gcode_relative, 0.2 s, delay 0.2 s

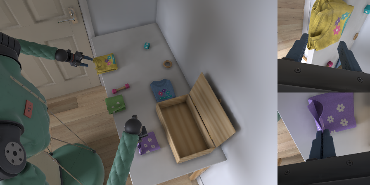R 572 -127 900, 14 0 -99, 99 0 14, 2. L 394 555 854, 77 0 -64, 64 1 77, 60. Base. Camera 451 -537 2155, 14 49 -86, 96 -29 -1

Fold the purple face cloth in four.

T1 G91 G1 X16.1 Y-0.9 Z-4.5 A0.1 B2.0 C0.0 S0.3
